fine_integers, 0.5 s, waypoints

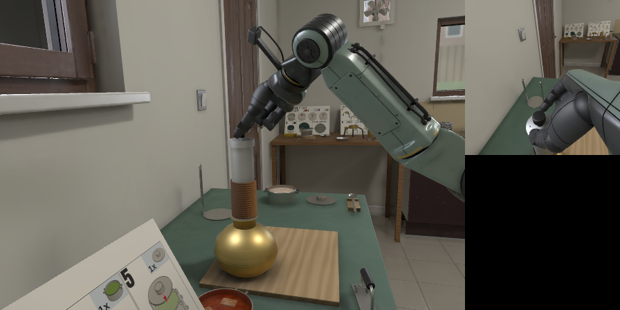R 764 2 347, 66 6 -75, 14 -99 4, 24, tips 20 27 148, 20 87 150, 8 53 84, -13 49 74. Camera 485 672 426, 41 -89 -19, -91 -41 -5
76430,158,34700,-29170,-2191,-11071,2368,1979,2731,14850,1966,8674,14995,843,5343,8389,-1336,4947,7409

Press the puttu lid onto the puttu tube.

71643,-312,40151,-29168,-2187,-11076,4338,1967,1260,14851,1988,9956,15002,745,5281,8857,-1333,4842,7957
